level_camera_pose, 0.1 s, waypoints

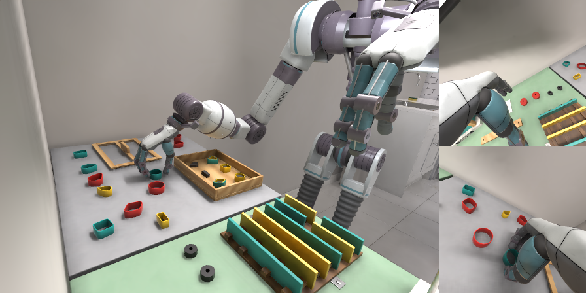R -198 388 779, 0 100 0, -93 0 -35, 44, tips 22 25 153, 34 89 154, 9 90 155. L 228 83 344, 0 100 0, 78 0 63, 119, tips 22 14 152, 30 -130 154, 6 -130 154. Base. Camera 416, 2 34 94, 100 -7 0
R450597445500600500407500465044t500500500i500500500m500500500 L557521336500600500578500563119t500500500i500500500m500500500 B500500500

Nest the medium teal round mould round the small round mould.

R450598445499600500407499465036t500504500i500497500m500495500
